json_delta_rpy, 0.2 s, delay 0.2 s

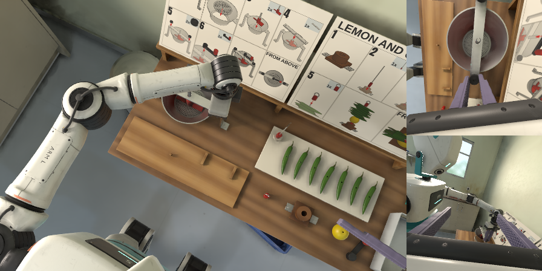R 330 -268 1265, 9 99 -7, 98 -8 16, 128. L 573 52 921, 0 0 -100, 95 30 0, 25. Base. Camera 283 -59 1915, 19 11 -97, 51 -86 0

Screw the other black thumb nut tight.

{"left": {"rotation": {"roll": 0.2, "pitch": 0.0, "yaw": -23.6}, "grip": 0.00}}
